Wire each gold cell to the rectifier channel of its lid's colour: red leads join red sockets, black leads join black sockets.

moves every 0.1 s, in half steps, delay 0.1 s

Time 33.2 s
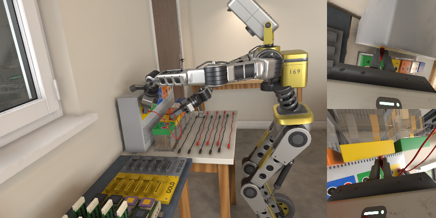C517 R494610584411543486515500401010e573572656 L466593562469582549525458587010e543544495

hold
R500494500500500500511 L505500499500502500511
hold
R503500499500500500500 L505498499
hold
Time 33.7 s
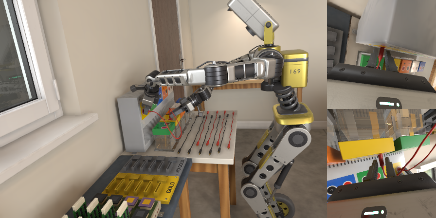C517 R494609584410542486515500401021e572571656 L466593561470582549526458587021e543544495

R510498503 L506494494
R530488508 L519480483
R552480519505498496500 L536468475498494499500
R569478533510492487500e510468557 L552462468495484497500e536470451
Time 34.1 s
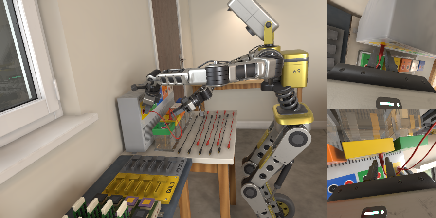C517 R497608585410542486515500401021e573571658 L468591560470582549526458587021e545543493

R574480544516486481500e513452565 L556468468493476496500e539468453
R568486549520484477500e515446565 L553478473493472496500
R558494551522482474500e518448557 L548490477492470493500
R551498551522482474500e519446551 L545496482492470493500
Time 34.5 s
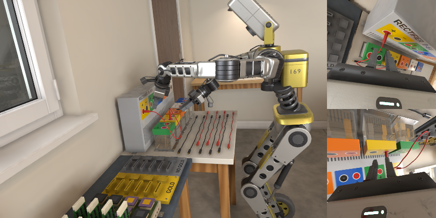C517 R513603595419556484526509404021e577560674 L480584553464585539509461592021e553536481

R547502551522482474500e519444543 L543502486491468495500
R542502550522482474500e520448537 L539506488491468495500
R541504549522482474500 L537508489491468495500
R538506550522482474500 L537510492491470495500
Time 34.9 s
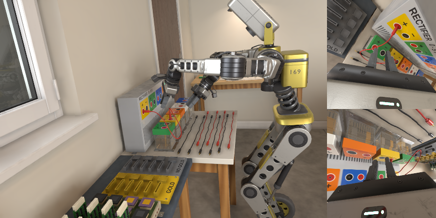C517 R522603604431571484539517409021e580552681 L488584550460588526488467594021e556535479

R535510551522482474500 L537514492491470495500
R533508550521482475500 L534516494492470493500
R533510547521484475500 L533518496492468493500
R530512548521484475500 L533522496490468494500
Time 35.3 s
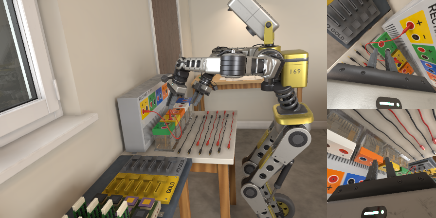C517 R530605615447584488554523419021e585544687 L496587548459590512467473590021e556534480

R527512548522482474500e509474505 L533524496490470494500
R527512548522482474500e507476504 L531526495491470495500
R526514546521482475500e505484503 L530528497491468495500
R526516546521482475500e503490502 L529530498491468495500
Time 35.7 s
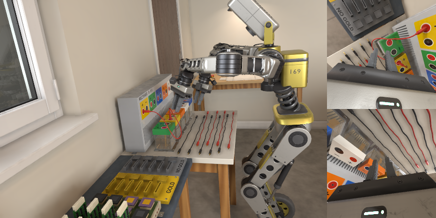C517 R536607625465594497568523431021e587539689 L503591547461592496446481582021e553533483

R524518546521482475500e499492497 L529532498491470495500
R522520545523482476500 L527534497491470495500
R520522544523482476500 L526538499491470495500
R520522544521484475500 L523542500491468495500
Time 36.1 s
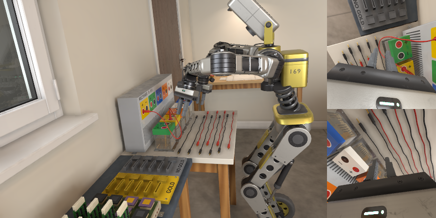C517 R541611634482598509580520444021e587537689 L509598547467593482428487568021e548533489

R520526542522484474500 L523546500493468496500
R518528541522482474500 L523550500493470496500e478514538
R514532539521482475500 L519558499491470495500e477516540
R513536538521482475500 L518564501492470493500
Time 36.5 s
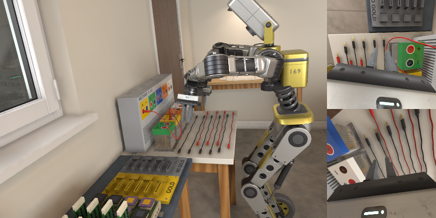C517 R545617644498597524590512458021e585539686 L514608547475592470414493550021e543536496

R510540531522484478500 L512568503494472494500
R505540524518486481500 L509570501493476496500
R503534515513490487500 L504560500495482497500
R502524508 L502542501
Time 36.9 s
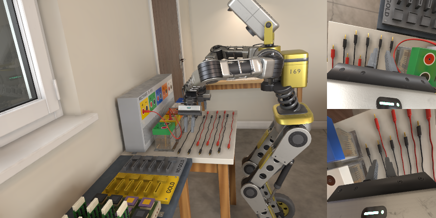C517 R547625650511592538595502470021e580543681 L517622547486591461405499532021e539542504

R499514502 L499524502
L499512502
R500504500
R500502500
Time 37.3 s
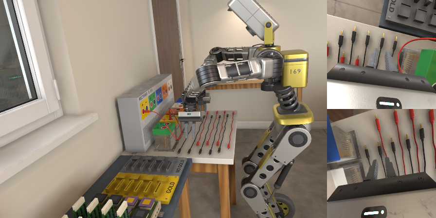C517 R547628651512591541596500472021e579545680 L517629547488591459404500528021e538546507

hold
hold
R504524525e505504508 L493526477
R508548549 L488550458
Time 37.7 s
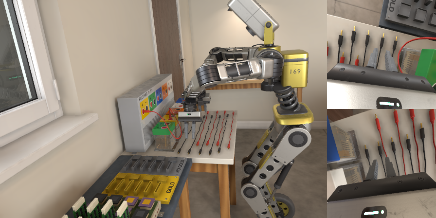C517 R547629651512591540596500472021e579545680 L517629547488591460404500529021e538546507

R510556550 L489556456
R509546533500498500500 L492546470
R504530516 L496536484
R500514504 L497524494
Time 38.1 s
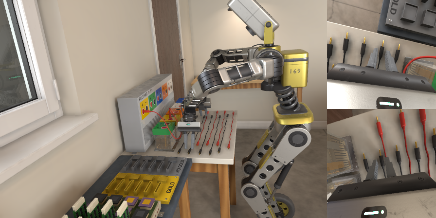C517 R550640661512591541596500472021e582549683 L514640539488591459404501528021e539551503

R493506500 L500512500
R489502503 L500506500
R490504501
R495508501
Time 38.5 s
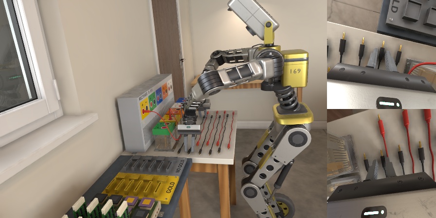C517 R548641661512591541596500472021e582551683 L514642539488591459404500528021e539553504

R498508499
R500506500
hold
R500502500500500500479 L500502500500500500479
hold
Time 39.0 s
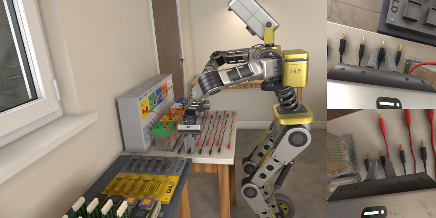C517 R548642661512590541596500472021e581551682 L514642539488591459404500528021e539553504

hold
hold
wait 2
R506480497 L504472500e500480496
R511454490497502501500 L507440500502502501500e503460483
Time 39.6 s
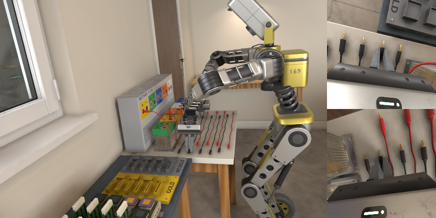C517 R548642661512590541596500472010e581551682 L514642539488591459404500528010e539553504

R507432481492506509500 L508412502503510502500
R502424469486512515500e523450525 L506404506505518503500
R496428460482516519500 L503406511507524504500
R488436453480516523500 L498418515507530504500
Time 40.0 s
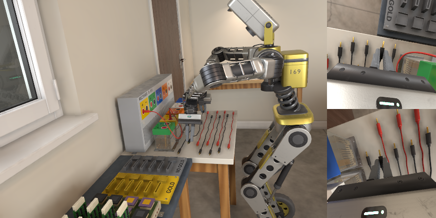C517 R549630657508593535595504468010e585544687 L516626539484591463406498535010e542543498

R482444452479518525500 L493432517507532504500
R478452450479518525500 L490442517507530504500
R476458451479518525500 L489450519509530505500
R474464450479516525500 L486456520509530505500
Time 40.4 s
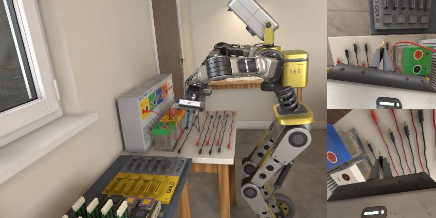C517 R545616646492598519587516453010e589538690 L514609543473593474418492557010e547536490

R472468449477516524500 L483460520509530505500
R471470451477518524500 L482464522509530505500
R469474450479518525500e498498499 L481468524509532505500
R468476448479518525500e494496494 L482472522509530505500
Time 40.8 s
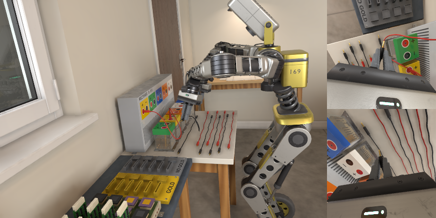C517 R540610636479597506578521441010e590538691 L511602547466593485431486571010e549534487

R468478448479518525500 L481476521509530505500
R467478450479516525500 L480478523509530505500
R466482452479516525500 L477480524509530505500
R463486453479518525500 L474482524509530505500
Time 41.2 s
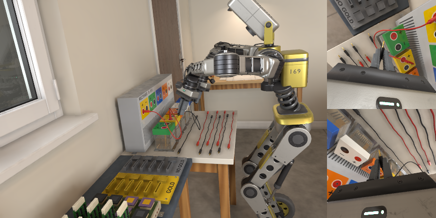C517 R533605626461592496565524428010e588538689 L507596552460592499450479584010e551534485

R461486452478518526500 L474484524510532503500e507498492
R461488452478518526500 L472486523510532503500e505496496
R463488453479518525500 L472488523509530505500
R461492456479518525500 L470488524509530505500
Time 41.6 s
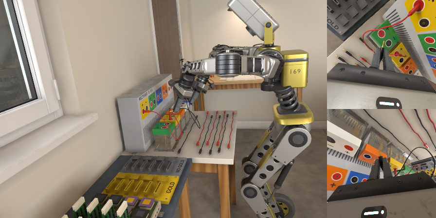C517 R525602615444582488551522417010e585543686 L502593557460590515471472591010e553533483

R458494457479518525500 L467492525509530505500
R458494457478516526500e480534472 L464494525509530505500
R457496459478516526500 L461496526509530505500
R455500462479518525500 L459496527509532505500
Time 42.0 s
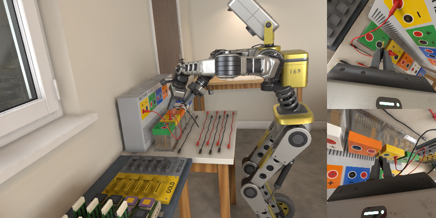C517 R516600606429568484536516408010e580550681 L495591562461588529492465594010e552535484

R452502467479518525500 L455500529509532505500
R450506471479518525500 L449504528509530505500
R453510477480514523500 L448506525507526504500e477510531
R460512486484512519500 L450508522506522506500
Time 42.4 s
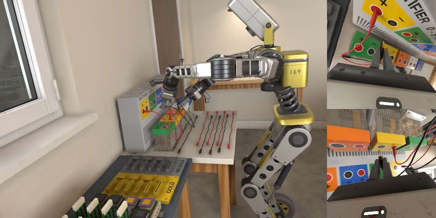C517 R504601598415550485520505402010e576563672 L484591569468584544517459590010e547538490

R471510494490508513500 L460506516504514505500
R479508499 L472506509
R487506502 L484502504500502500500
L492502502
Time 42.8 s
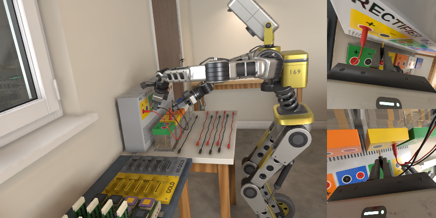C517 R499603597410542487515500401010e576568669 L477592572470582549525457587010e544540494

hold
hold
hold
hold
hold
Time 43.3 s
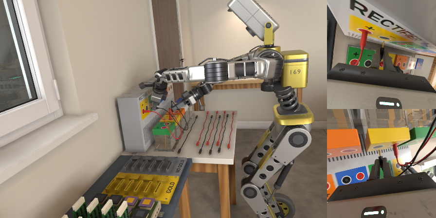C517 R498603597410542486515500401010e576568669 L476593572470582549526457587010e543541495

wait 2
R500504500 L496498502
R500508500 L492498502
R500512500 L489500503
R500512500 L487500502
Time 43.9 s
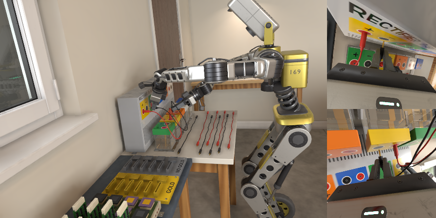C517 R498604597410542487515500401010e576568669 L475592572470582549526457587010e543541496

R500514500e501502498 L486500504
R500516500e500504496 L485500505
R500512500e501504498 L489500503
hold
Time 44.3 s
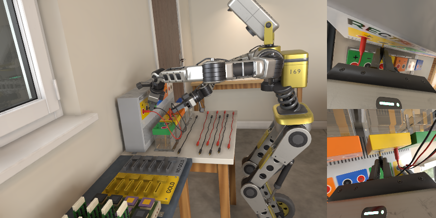C517 R498607597410542487515500401010e577569669 L472592573471582549525457587010e542541499

hold
hold
R500518500 L484500504
R500532500 L473500507
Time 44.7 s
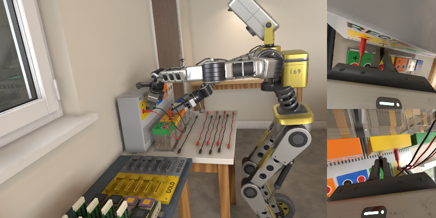C517 R498607597410542486515500401010e577569669 L472592573471582549526457587010e542541499

R500536500 L470500508
R500538500 L469500510
R500532500
R500530500
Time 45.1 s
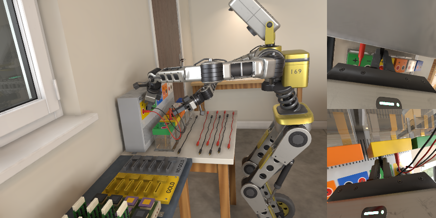C517 R498610597409539487515501401010e578573668 L469592574473583548525458587010e540542503

R500514500 L492500502
R500498500e495482501 L504500498
R500494500 L508498498
hold
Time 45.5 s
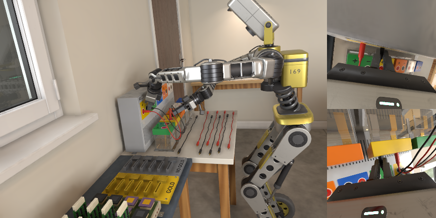C517 R498610597410542486515500401010e577571668 L469593574471582549526457587010e540542501

hold
hold
R500494500500500500512 L505498499500500500511
hold
hold
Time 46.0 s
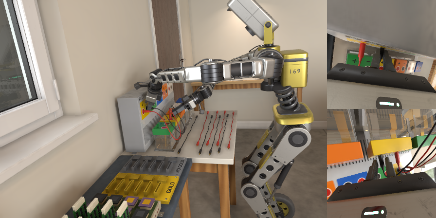C517 R498609597410542486515500401022e577570668 L470593574470582549526457587021e541542500

R502502501
R503502502 L501500498
R520492505 L513486489
R541484510 L528472477498498499500
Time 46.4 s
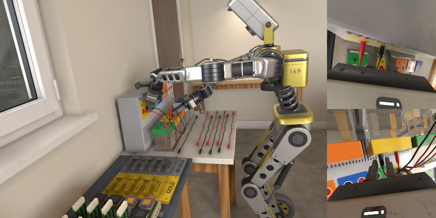C517 R499609597411543486515500401022e577570669 L470592573470582549525457587021e541541500

R560478524507496492500 L543464467497490498500e529470454
R572478535515488483500 L553466461495480497500
R569482541519484479500e519438555 L555472462493474496500
R562490541521482475500 L549484468491470495500
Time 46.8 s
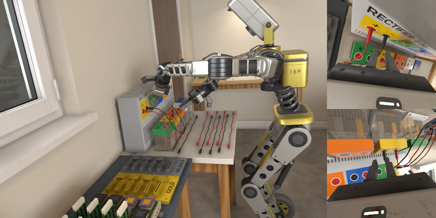C517 R512604603415550484521505402022e580566677 L480585566466584544516460590021e546536491

R550496541522482474500 L543494474491470495500
R545500542522482474500 L539500477491470495500
R541500540524482475500 L536504477491468495500
R538504541524482475500 L534506481491468495500
